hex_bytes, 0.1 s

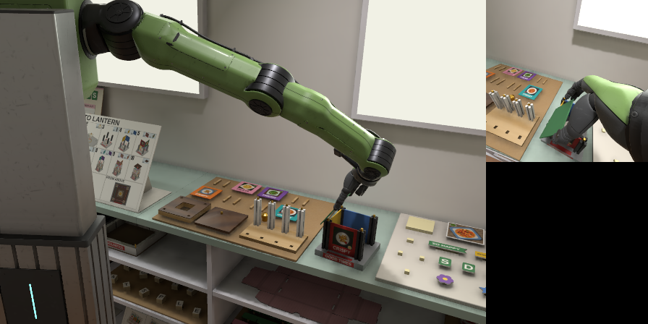R 271 499 1067, -35 91 23, 47 -5 88, 79, tips 15 0 125, 24 92 126, 6 97 125, -10 41 59. Base. Camera 685, 0 35 94, 100 -1 0

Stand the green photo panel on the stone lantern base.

76589077B81E6FB8025507E77FA7FC800800800800800800800800800800800800
